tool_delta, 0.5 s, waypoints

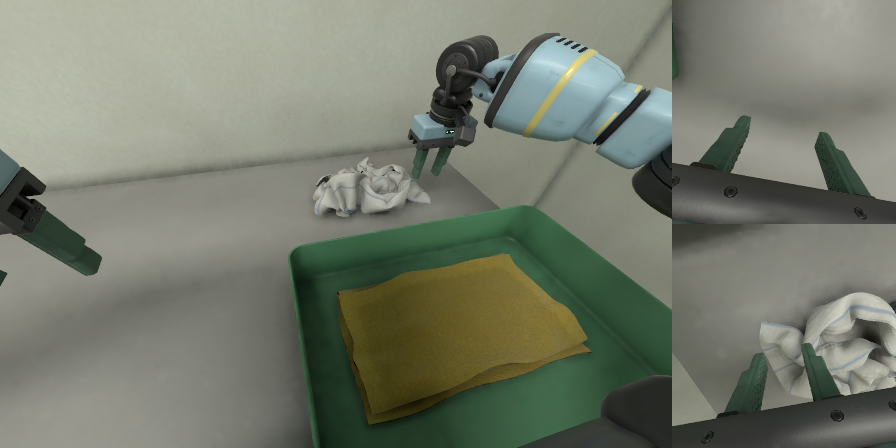R 200 294 489, -3 99 12, -97 0 -25, 38. L -279 190 142, -4 98 17, -97 0 -24, 70. Base. Head -14 43. Camera 383, 0 68 73, 100 0 0

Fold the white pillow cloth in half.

R505493537500504504500 L500500500
